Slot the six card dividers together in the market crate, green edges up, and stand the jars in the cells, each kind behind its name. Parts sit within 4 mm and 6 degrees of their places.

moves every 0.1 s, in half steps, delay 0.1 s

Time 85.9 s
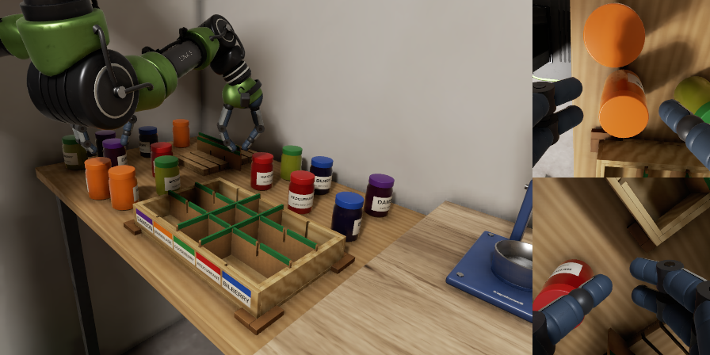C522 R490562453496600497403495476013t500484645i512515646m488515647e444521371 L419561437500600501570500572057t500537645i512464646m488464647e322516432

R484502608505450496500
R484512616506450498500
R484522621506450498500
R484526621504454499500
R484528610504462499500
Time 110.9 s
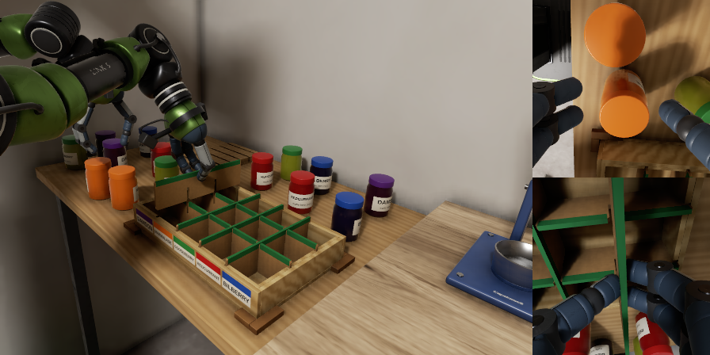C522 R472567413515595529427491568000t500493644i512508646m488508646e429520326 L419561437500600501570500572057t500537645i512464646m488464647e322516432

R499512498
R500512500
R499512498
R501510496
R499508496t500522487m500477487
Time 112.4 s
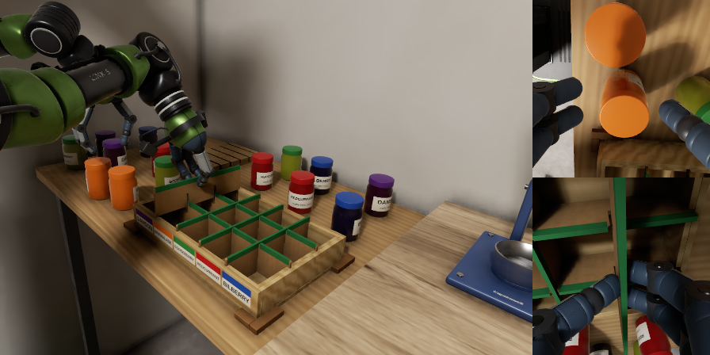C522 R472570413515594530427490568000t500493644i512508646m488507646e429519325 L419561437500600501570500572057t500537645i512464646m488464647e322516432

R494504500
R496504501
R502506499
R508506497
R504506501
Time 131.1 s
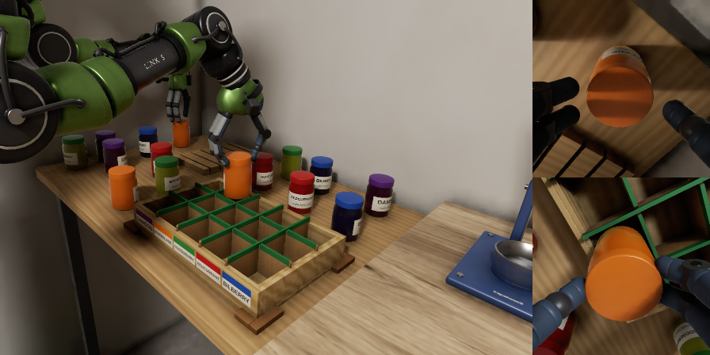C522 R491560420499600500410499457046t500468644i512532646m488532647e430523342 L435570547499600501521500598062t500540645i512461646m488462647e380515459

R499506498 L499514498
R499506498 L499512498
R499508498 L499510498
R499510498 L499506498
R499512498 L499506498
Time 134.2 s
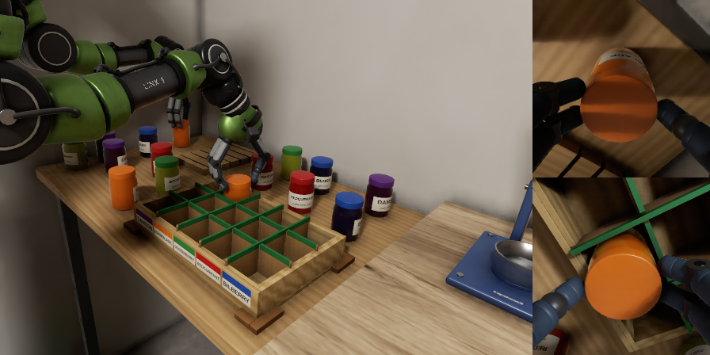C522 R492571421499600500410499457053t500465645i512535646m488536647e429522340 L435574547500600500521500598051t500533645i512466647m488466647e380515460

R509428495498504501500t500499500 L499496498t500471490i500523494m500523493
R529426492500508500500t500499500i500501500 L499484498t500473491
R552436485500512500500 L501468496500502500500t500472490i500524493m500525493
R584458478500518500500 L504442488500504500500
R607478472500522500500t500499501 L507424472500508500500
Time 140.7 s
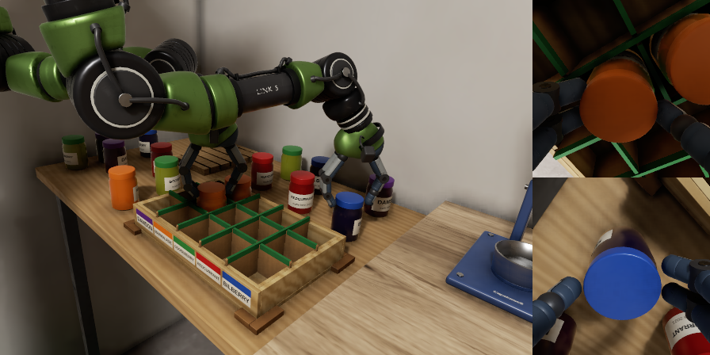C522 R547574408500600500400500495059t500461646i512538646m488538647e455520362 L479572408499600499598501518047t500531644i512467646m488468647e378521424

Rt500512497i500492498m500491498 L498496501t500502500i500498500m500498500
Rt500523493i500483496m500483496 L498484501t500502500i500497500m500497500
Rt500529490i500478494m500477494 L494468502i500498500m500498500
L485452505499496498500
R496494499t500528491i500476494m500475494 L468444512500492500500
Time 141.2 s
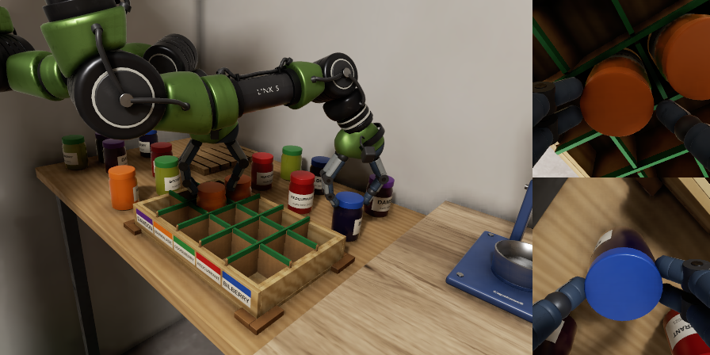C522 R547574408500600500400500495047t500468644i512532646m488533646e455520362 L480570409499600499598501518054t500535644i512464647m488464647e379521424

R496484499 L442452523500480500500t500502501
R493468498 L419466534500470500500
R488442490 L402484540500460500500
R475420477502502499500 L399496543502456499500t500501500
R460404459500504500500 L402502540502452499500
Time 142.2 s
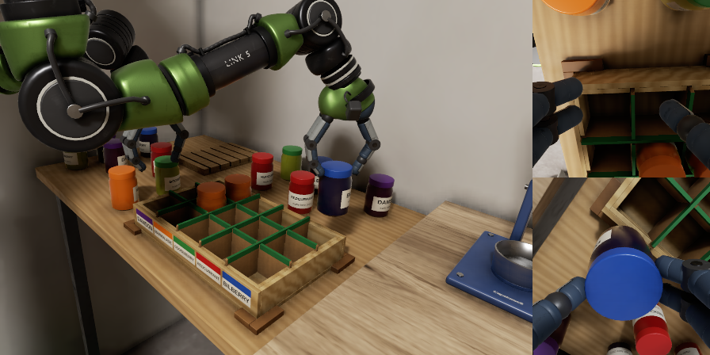C522 R534553394501600501400501498047t500468644i512532646m488533647e445523356 L448564422501600500577500564057t500537645i512464647m488464647e353523429

R448518449 L400508542503458501500
R468526471 L406508540501464502500
R487520488 L424506532500476500500
R496512495 L446504522500486500500
L468502512
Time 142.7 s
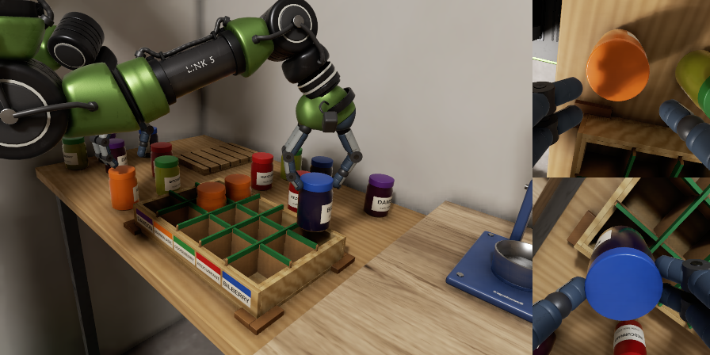C522 R526556386500600500400500499047t500468644i512532646m488533647e433523349 L430565430500600500558500581057t500537645i512464647m488464647e337521433

hold
hold
R497496499
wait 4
L497502499
hold
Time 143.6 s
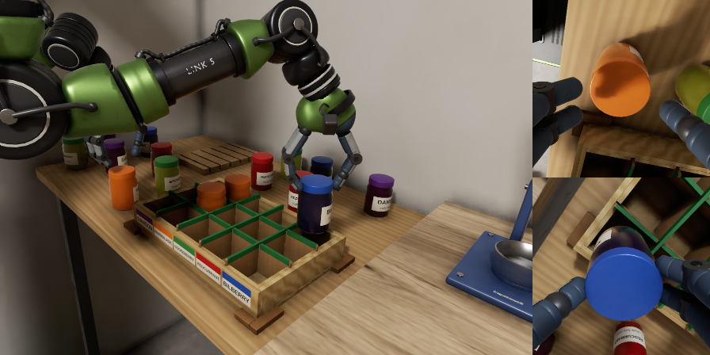C522 R526557386500600500400500499047t500468644i512532646m488533647e433523349 L428565431500600500557500582057t500537645i512464647m488464647e333520433

hold
hold
hold
R499504498 L497510499t500503500i500497500m500497500
R499512498499500503500 L497520499
R499520498 L497532499
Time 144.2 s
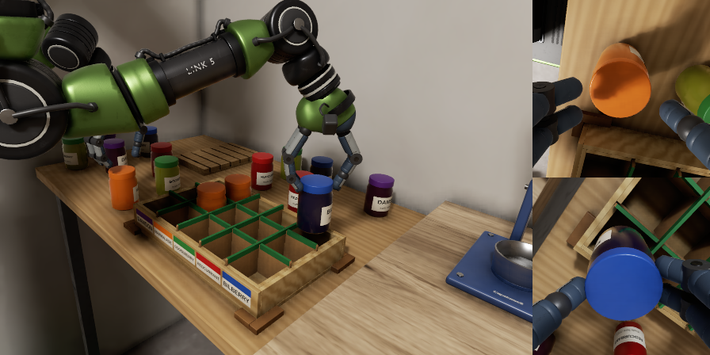C522 R526557386500600500400500499047t500468644i512532646m488533647e433523349 L428566431500600500557500582058t500538645i512463647m488463647e333520433

R499526498 L500538500
R499536498 L498536501
R497546499 L498530501
R497552499 L497518499
R497552499
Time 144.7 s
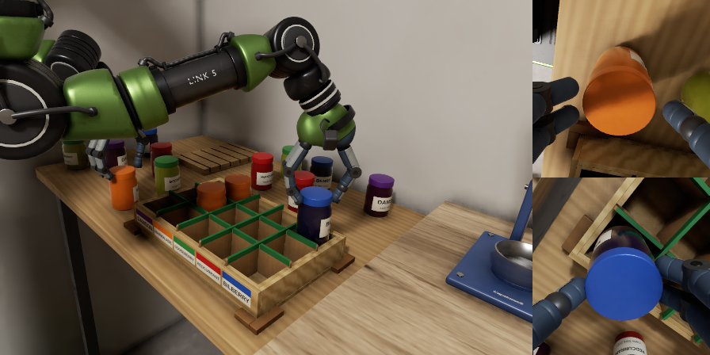C522 R527564386499600500400499499047t500468644i512532646m488533647e433523349 L428573431500600500557500582062t500540645i512461647m488461647e333520433

R497544499
R497532499 L497500499
hold
R497506499
hold
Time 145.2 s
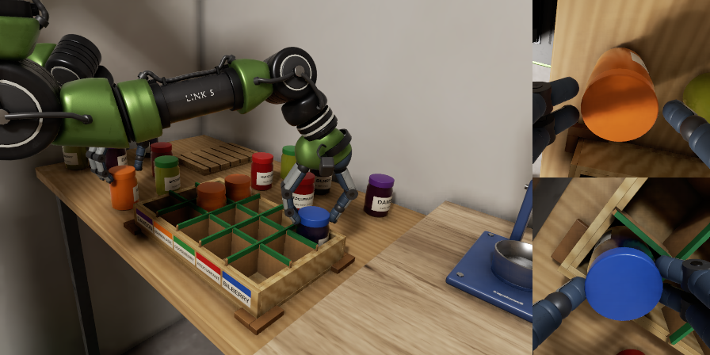C522 R526572386499600500400499499047t500468644i512532646m488533647e432523349 L428574431500600500557500582062t500540645i512461647m488461647e333520433

hold
Rt500521494i500481495m500481495 Lt500496500i500504500m500504500
Rt500507499i500494499m500493499 Lt500488500i500512500m500512500
R497500499t500499500i500501500m500501500 Lt500493499i500505499m500505499
R497496499t500498500i500502500m500502500 Lt500498500i500502500m500502500
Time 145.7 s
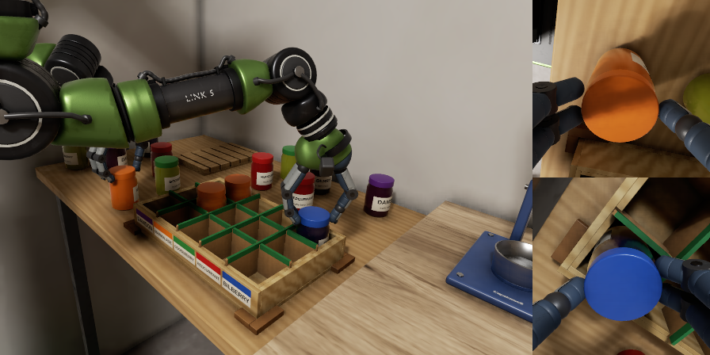C522 R526572385499600500400499499049t500467645i512532646m488533647e432523349 L428574431500600500557500582051t500534645i512467647m488467647e333520433

R497482499t500498500i500503500m500503500 Lt500493499i500505499m500506499
R498464501i500503500m500503500 Lt500482496i500514498m500515497
R504438505500502500500t500499500i500502500m500502500 Lt500472491i500522495m500523494
R511422513500504500500 Lt500471490i500523494m500524494
R529424534500508500500t500499500 L499486498t500471490i500523494
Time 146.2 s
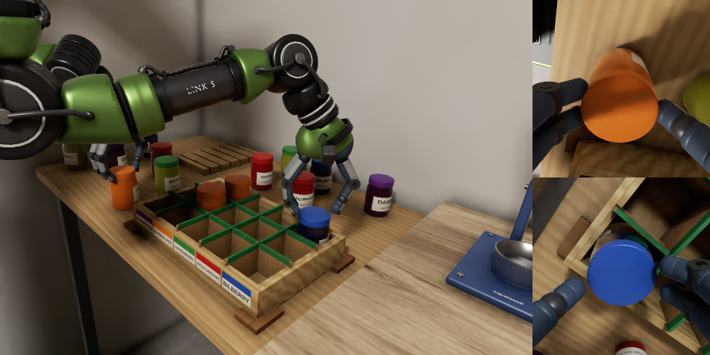C522 R527566386499600500400499500055t500464645i512536646m488536647e432523349 L428574431500600500557500582047t500532645i512468646m488468647e333520433

R550442556500512500500 L502472495m500524493
R571464581500516500500 L516450486500506500500
R586482597500520500500t500499501 L531432474500514500500
R595492606500522500500 L549418459500526500500
R599496609501524497500 L561414446500536500500
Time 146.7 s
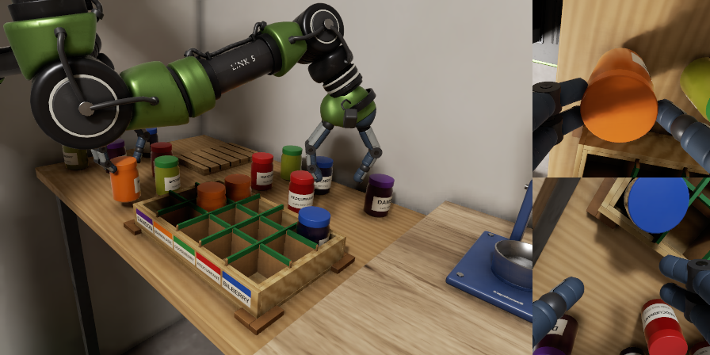C522 R537557397499600500400499508056t500463645i512536646m488536647e447522357 L429568430500600500559500581047t500532645i512468646m488468647e335520433

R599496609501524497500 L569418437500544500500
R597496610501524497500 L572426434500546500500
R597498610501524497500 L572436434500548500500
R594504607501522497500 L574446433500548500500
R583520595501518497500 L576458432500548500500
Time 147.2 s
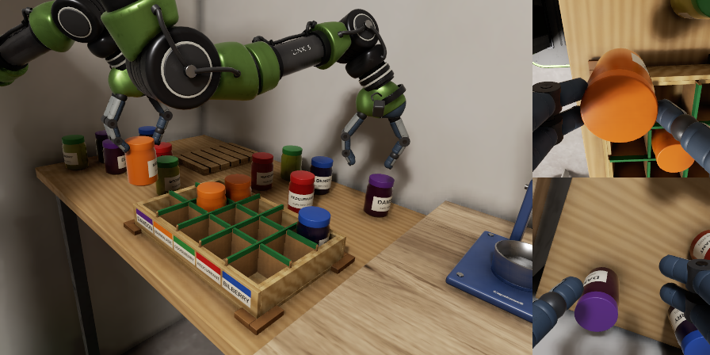C522 R560557422499600500403499526056t500463646i512536646m488536647e470513375 L445552417500600501581500558047t500532645i512468646m488468647e350523431

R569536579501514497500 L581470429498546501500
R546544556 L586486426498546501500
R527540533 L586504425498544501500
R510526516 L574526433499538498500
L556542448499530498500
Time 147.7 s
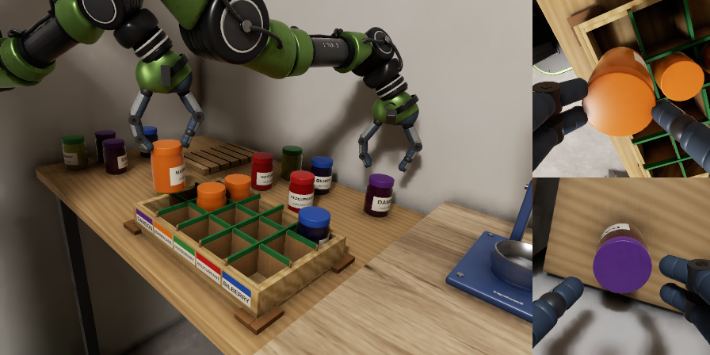C522 R572565435500600500406500534056t500463646i512536646m488536647e486499388 L462549402499600501596501529046t500531644i512468646m488468646e367523425

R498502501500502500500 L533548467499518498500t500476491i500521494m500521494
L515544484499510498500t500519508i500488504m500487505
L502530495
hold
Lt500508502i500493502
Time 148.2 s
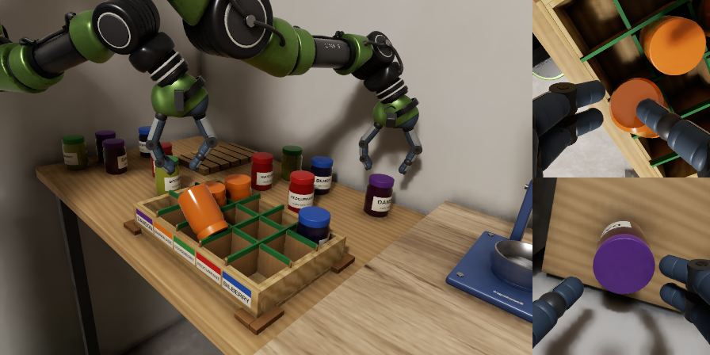C522 R572566435500600500406500534056t500463646i512536646m488536647e487498390 L468556397500600501598500518024t500520643i512480645m488480645e372522423

hold
Rt500498500i500502500m500501500 Lt500502500i500498500m500498500
R495492498502502499500t500490500i500510500m500510500 L489498506500498500500t500510500i500490500m500490500
R492486496504506501500 L476500517500494500500
R487482494511514500500 L456500537500488500500
R483484489518522502500m500503500 L435502555500478500500
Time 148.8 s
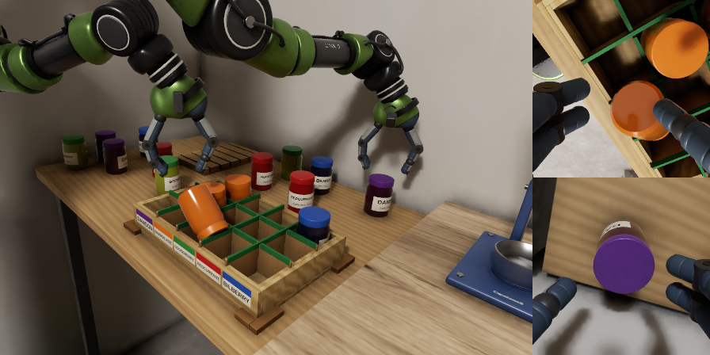C522 R572565435500600501406499535070t500456646i512543646m488543647e487498389 L467557398500600501598500519051t500535645i512467647m488467647e371522423

R478486485524530502500 L415504571500468500500
R474490482529536502500 L404504581500460500500
R472490482529540502500 L400504583500454500500
R472492482529540502500 L402504582500450500500
R472494482529540502500 L407504578500450500500
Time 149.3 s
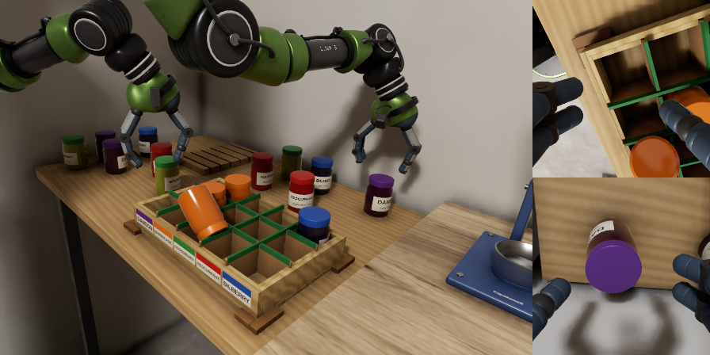C522 R568563433500599517415491553075t500453646i512545646m488546647e482504383 L452558411500600500592500540057t500537645i512464647m488464646e355523429

R472496480529542502500 L409504577500450500500
R472496480529542502500 L413504576502450499500
R472496480529542504500 L412504574503450501500
R472496480529542504500 L412504574503450501500
R472496480527542505500 L408504576501450502500
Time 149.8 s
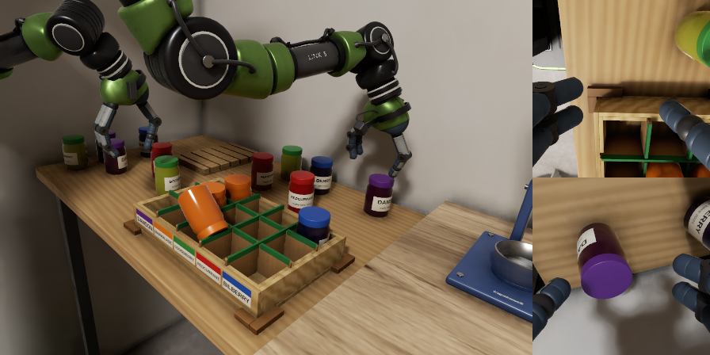C522 R563562430507593535434478572075t500453646i512545646m488546647e475511376 L434559427500600500572500569057t500537645i512464647m488464646e338521433

R471498483527544503500 L404506581500450500500
R471498483525544504500 L399506585500450500500
R471498483525544504500 L401506585502456499500
R472498480525544506500 L405504579502464499500
R472500480525544506500 L423504564502474499500
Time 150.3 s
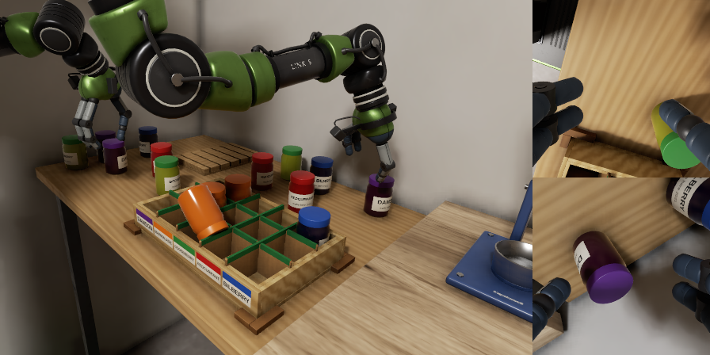C522 R558561427517586549459462583075t500453646i512545646m488546647e467516370 L415560444500600499545501589057t500537645i512464647m488464646e321516429

R472500480525544506500 L444502546503484501500
R472500482525544504500 L467502527
R472500482523544505500 L483500512
R471500485524544506500 L493500505500498500500
R471498485522544507500
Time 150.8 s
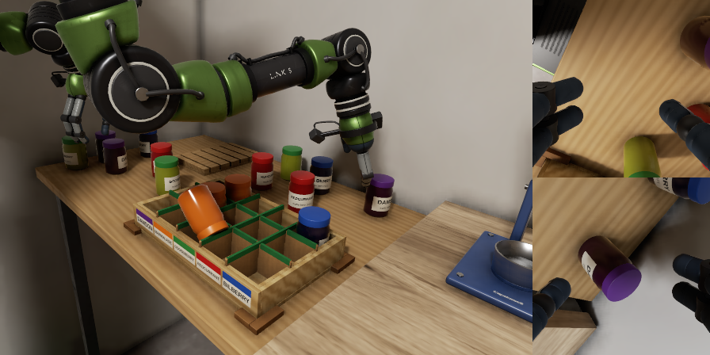C522 R553561423531577555486446583075t500453646i512545646m488546647e459519364 L404561453500600500534500594057t500537645i512464647m488464646e314512420

R471498483522544507500
R470500481522546507500
R471498483522546507500
R471500483522546507500
R471500485520544510500
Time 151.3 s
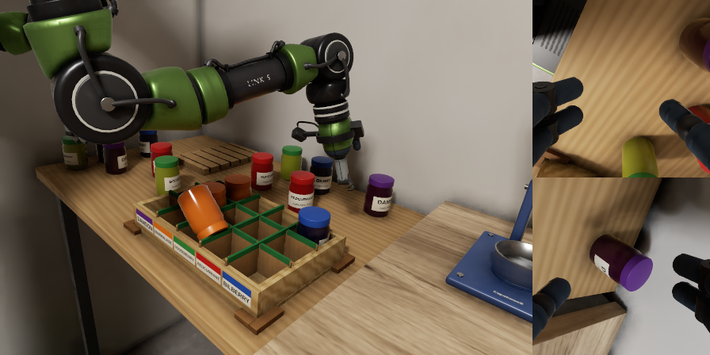C522 R548561420545570555514434574075t500453646i512545646m488546647e451522359 L404561454500600500533500594057t500537645i512464647m488464646e314512419

R471498485520544510500
R471498485520546510500
R471498485520546510500
R471498483519546510500
R471498483519546510500
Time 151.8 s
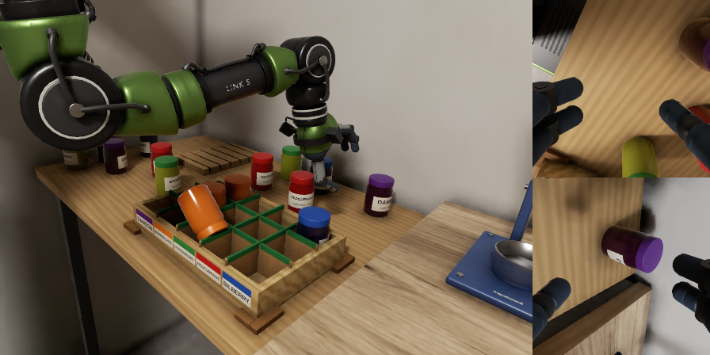C522 R542561417558566548540426555075t500453646i512545646m488546647e444523356 L404561454500600500533500594057t500537645i512464647m488464646e314512419

R471498483517546511500 L497498499
R471498485517546511500
R471498485517546513500
R473498484517546513500
R473498484517546513500
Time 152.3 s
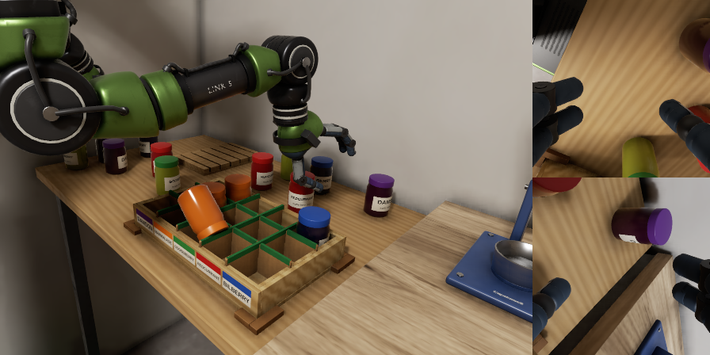C522 R537561414566566536559425529075t500453646i512545646m488546647e439523353 L404561454500600500533500594057t500537645i512464647m488464646e314512419

R473498484517546513500
R474498486516546514500
R474498486516546515500
R473498484514546516500
R473498484514546516500
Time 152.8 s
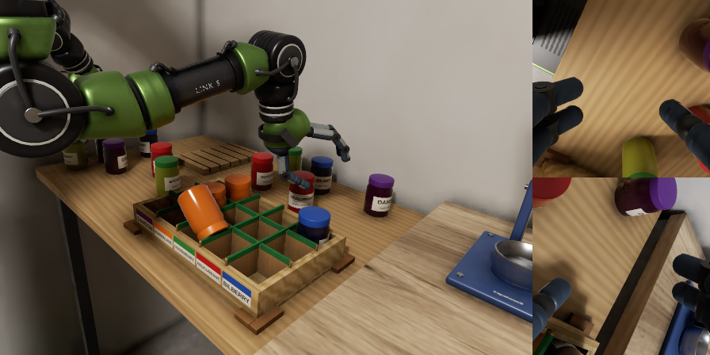C522 R532561411569569521571429499075t500453646i512545646m488546647e436523350 L404561454500600500533500594057t500537645i512464647m488464646e314512419

R473498484514544516500
R473498484515544518500
R473498484515544518500
R473496484515546518500
R479496488512536515500
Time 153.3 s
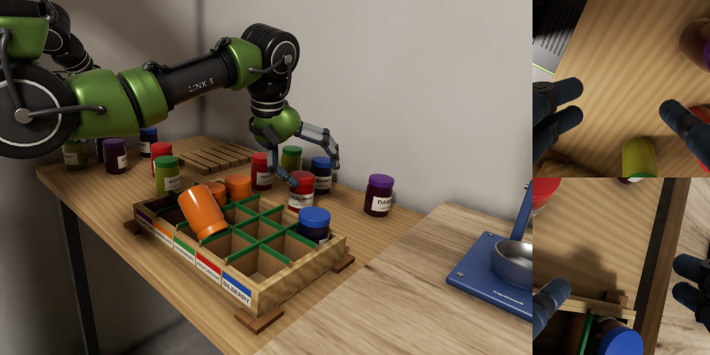C522 R527561408566575509574438472075t500453646i512545646m488546647e434523349 L404561454500600500533500594057t500537645i512464647m488464646e314512419

R487498492
hold
hold
hold
hold
hold
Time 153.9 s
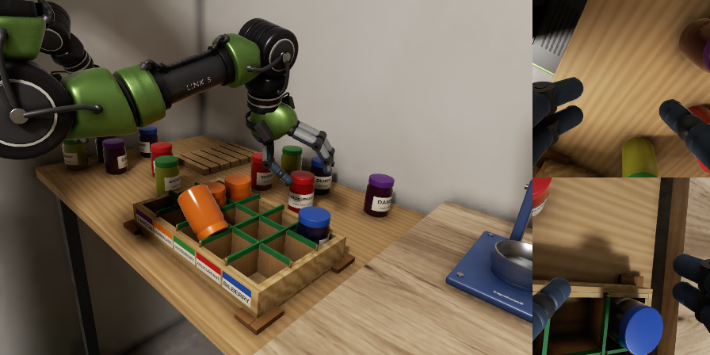C522 R524561406561579501571446455075t500453646i512545646m488546647e433523349 L404561454500600500533500594057t500537645i512464647m488464646e314512419

hold
R501500497
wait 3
R492498495505514507500
R483498489509528512500
R478498485512540517500
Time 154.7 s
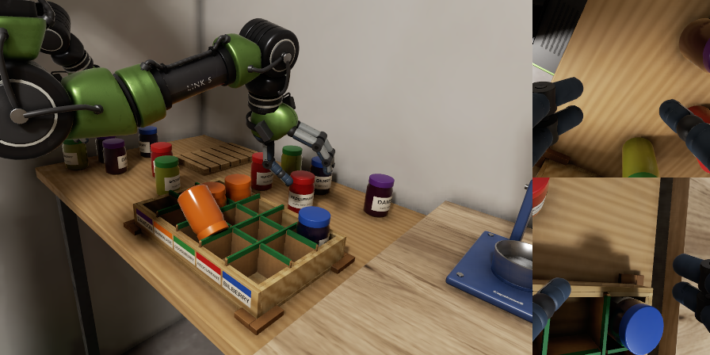C522 R524561406559580500571448452075t500453646i512545646m488546647e433523349 L404561454500600500533500594057t500537645i512464647m488464646e314512419

R475498484514544521500
R473496484513544523500
R473496484513544523500
R475496484513542523500
R474498482513542523500
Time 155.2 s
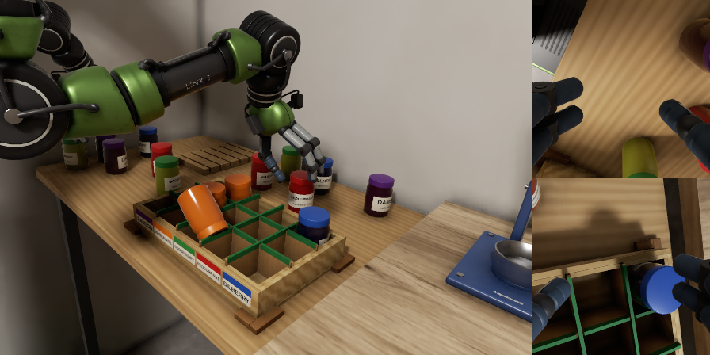C522 R518560402546588492559463429075t500453646i512545646m488546647e433523348 L404561454500600500533500594057t500537645i512464647m488464646e314512419

R474498482513542525500
R474498482511542526500
R474496482511542526500
R474498482511542526500
R476498481512542528500
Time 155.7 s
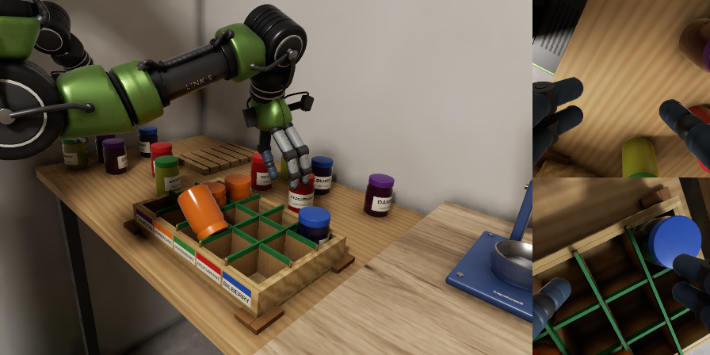C522 R513560399527596489540478411075t500453646i512545646m488546647e432523348 L404561454500600500533500594057t500537645i512464647m488464646e314512419

R476498481512542528500
R474498482513540529500
R474498482513540529500
R474498482513540529500
R474498480511538530500
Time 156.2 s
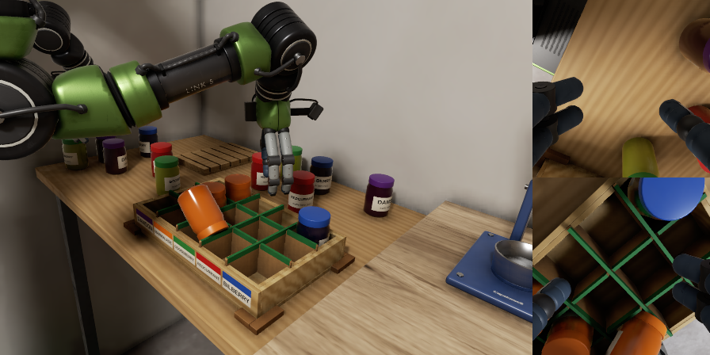C522 R507560395504600493516492402075t500453646i512545646m488546647e431523348 L404561454500600500533500594057t500537645i512464647m488464646e314512419

R474498480512538532500
R474498480512538532500
R474500480512538532500
R474500480512536532500
R475500479512536534500
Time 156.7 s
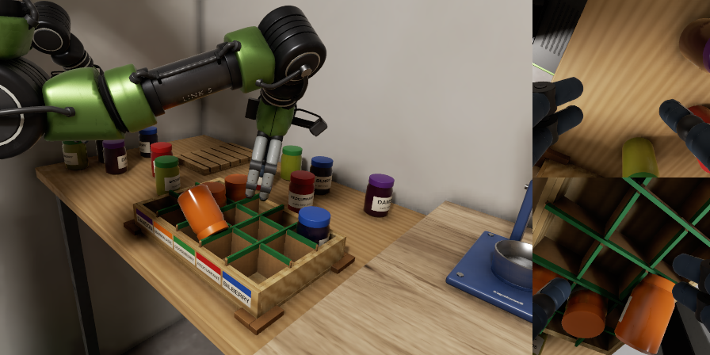C522 R502560392482598503490501401075t500453646i512545646m488546647e429523348 L404561454500600500533500594057t500537645i512464647m488464646e314512419

R475500479512534534500
R473500478513534536500
R473500478513534536500
R471502479513534536500
R471502479512532538500
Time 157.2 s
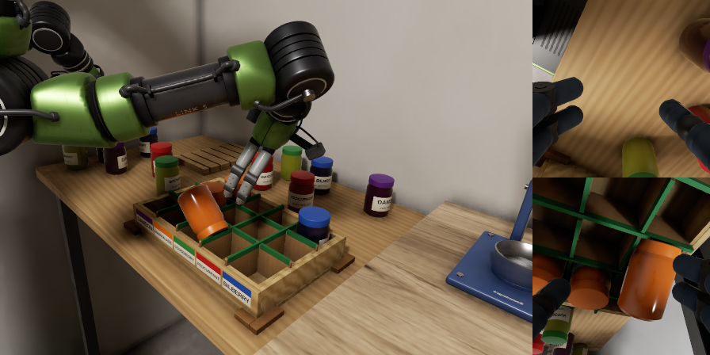C522 R496560388461590519465504406075t500453646i512545646m488546647e427523349 L404561454500600500533500594057t500537645i512464647m488464646e314512419

R471504479512532538500
R473504478512530538500
R473506478514530538500
R473508478514528538500
R474510480513526536500
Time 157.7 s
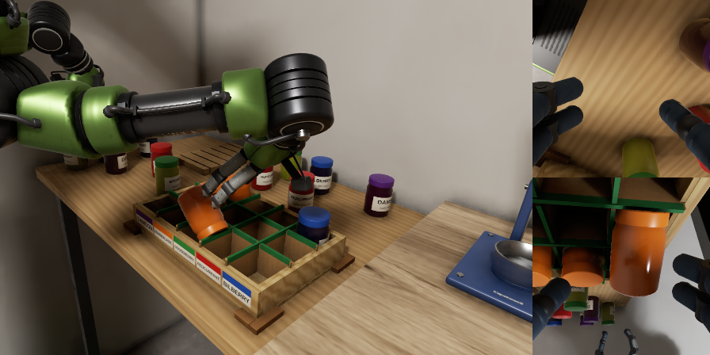C522 R491560385446577535447501416075t500453646i512545646m488546647e425523350 L404561453500600500533500594057t500537645i512464647m488464646e314512419

R475510484510522533500
R481514488507516525500
R486516490504510518500
R492512495503506509500
R497506497
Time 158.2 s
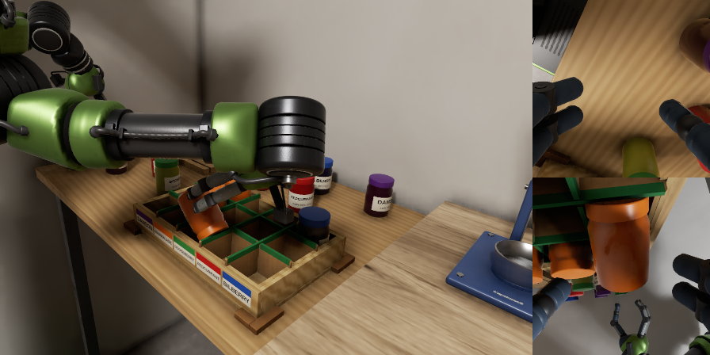C522 R486563382438561549435494424075t500453646i512545646m488546647e424522352 L404561453500600500533500594057t500537645i512464647m488464646e314512419

hold
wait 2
R491510505t500502500i500498500m500498500
R483520512t500509499i500492500m500493500
R474530518t500503500i500497500m500498500
R473534520t500511499i500491500m500491499
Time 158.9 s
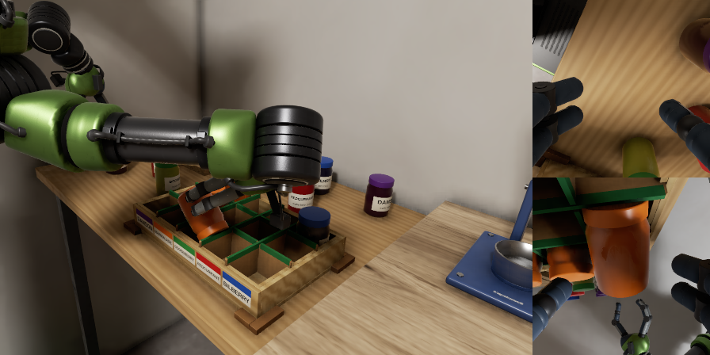C522 R485565382437560550434494425071t500456646i512543646m488544647e423522352 L404561453500600500533500594057t500537645i512464647m488464646e314512419

R473534520t500498500i500502500m500501500
R474532518
R478528514
R483522512
R486518509
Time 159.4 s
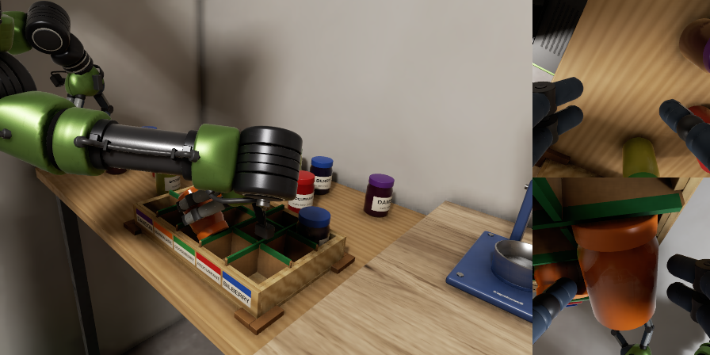C522 R480571386437560549434493425068t500457645i512542646m488542647e419522352 L404561453500600500533500594057t500537645i512464647m488464646e314512419

R490512508t500499500
R493508505
hold
hold
hold
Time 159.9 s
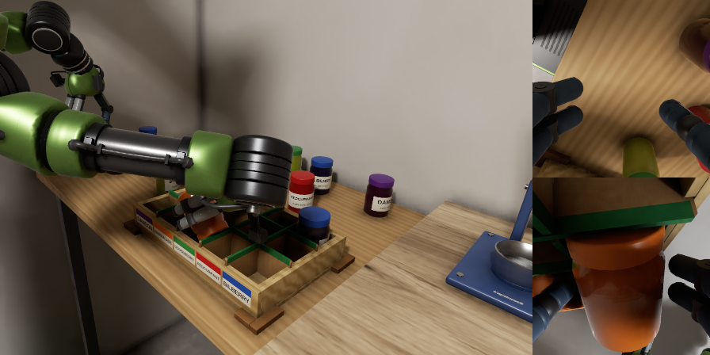C522 R478574388437560550434494425069t500456645i512542646m488543647e417521351 L404561453500600500533500594057t500537645i512464647m488464646e314512419

Rt500505500i500496500m500496500
Rt500512500i500488500m500488500
Rt500512500i500488500
Rt500511500i500488500m500488500
Rt500506499i500496500m500496499
Rt500518495i500488497m500488497
Rt500528490i500480494m500479494
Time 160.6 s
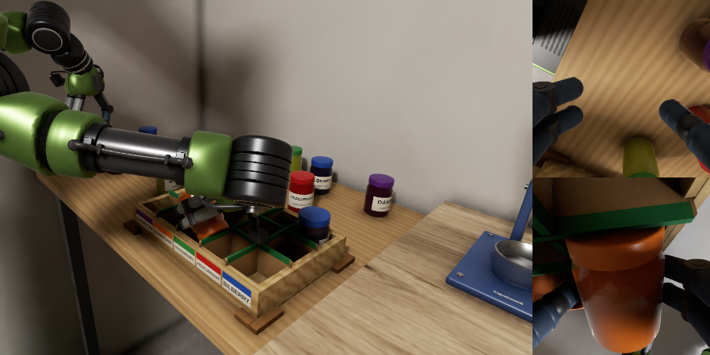C522 R478574388437560550434494425053t500464646i512534647m488534647e417521351 L404561453500600500533500594057t500537645i512464647m488464646e314512419

Rt500528490i500479494m500478494
R499498498t500529491i500476494m500475494
R499494498
R499490498t500528491 L499500498
R499482498m500475493
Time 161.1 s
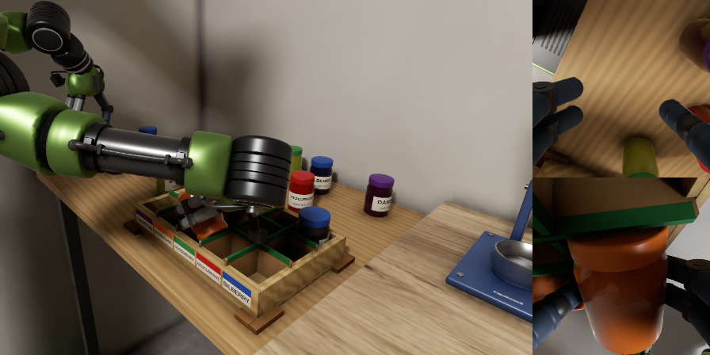C522 R478574388437560549434494425050t500467644i512534646m488535647e417521351 L404561454500600500533500594057t500537645i512464647m488464646e314512419

R499476498
R500464500
R500454500
R500448500
R499448498
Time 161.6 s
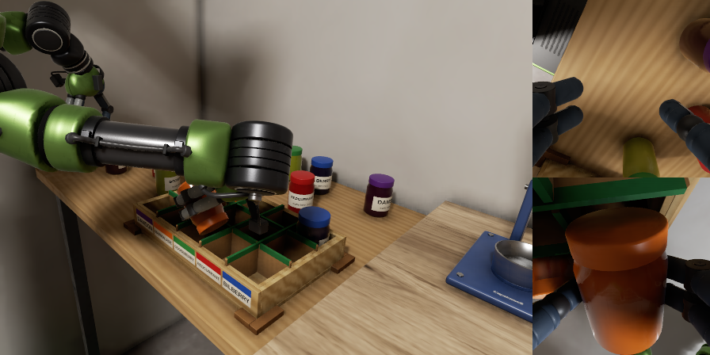C522 R478570388438560550434494425050t500467644i512534646m488535647e416521352 L404561453500600500533500594057t500537645i512464647m488464646e314512419

R499462498
hold
hold
hold
hold
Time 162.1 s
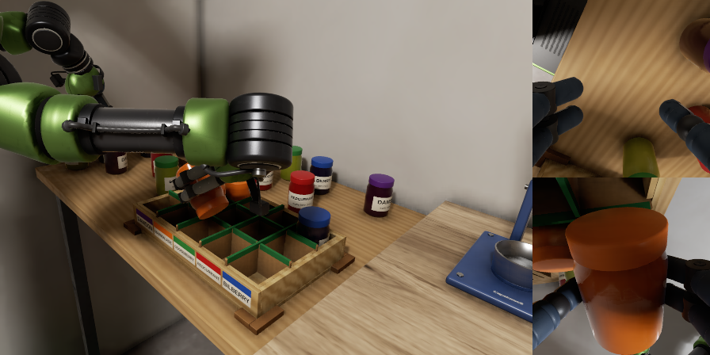C522 R478562388437560550434494425050t500467644i512534646m488535647e415521352 L404561453500600500533500594057t500537645i512464647m488464646e314512419

R497480510502494495500
R495460521504488488500
R490434538507478478500
R488418549511472471500
R484410557514468467500
R481412560516466467500
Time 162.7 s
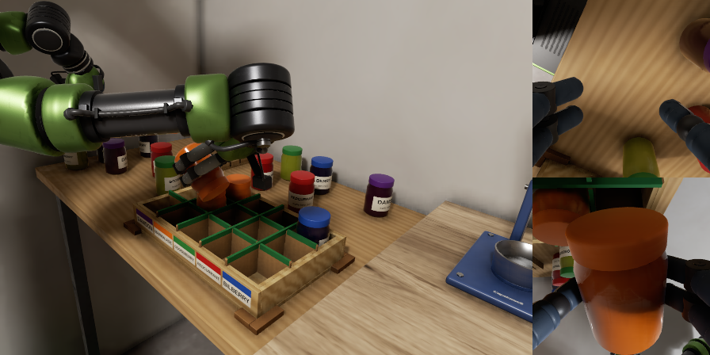C522 R477554392439565545442502419050t500467644i512534646m488535647e415521350 L404561453500600500533500594057t500537645i512464647m488464646e314512419

R479418561516466467500
R478426563516468467500
R476434562516468467500
R473442561518468466500
R472450557518468466500
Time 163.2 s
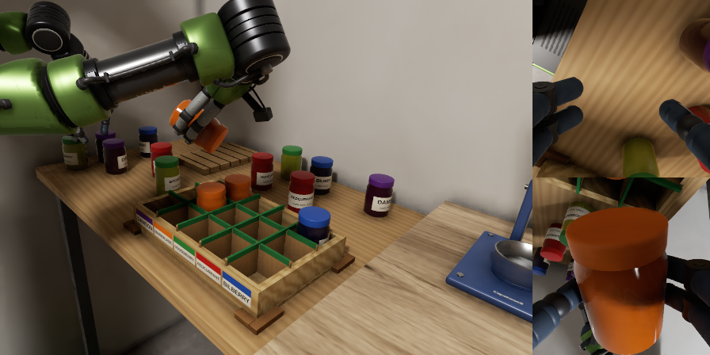C522 R473539405446575538465522409050t500467644i512534646m488535647e417521345 L404561453500600500533500594057t500537645i512464647m488464646e314512419

R471458555519468465500
R470466553519468465500
R468472552519470465500
R466478546519470465500
R462482543521472465500
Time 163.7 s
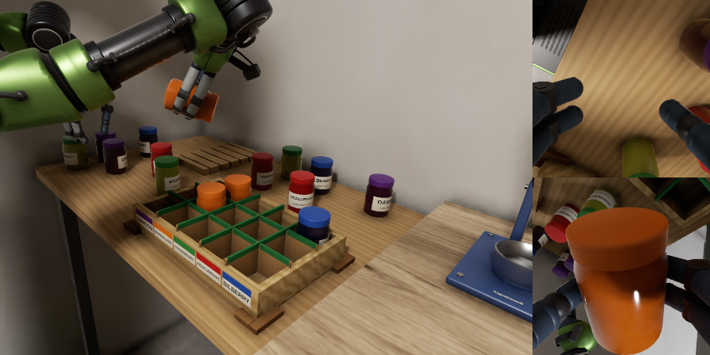C522 R468531416457582537494538408050t500467644i512534646m488535647e419521342 L404561453500600500533500594057t500537645i512464647m488464646e314512419

R460488538523474464500
R460494536525476463500
R458500530528478465500
R456504526530480464500
R454508521531482463500
